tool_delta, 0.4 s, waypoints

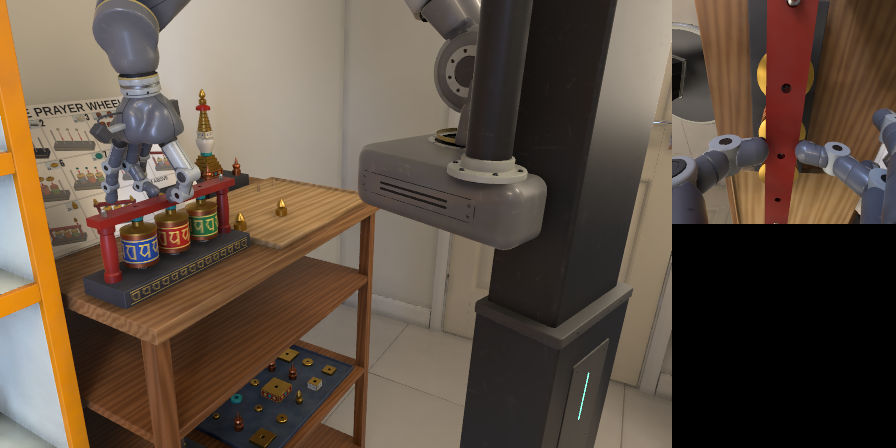R -291 256 833, 5 99 12, -87 -2 49, 24, tips 0 -27 158, 30 96 176, 0 21 161, -30 96 176. Base. Camera 396, 1 34 94, 100 -2 0

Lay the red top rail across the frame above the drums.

R492500477500500500515t500494500i500515492m500509500r500517491
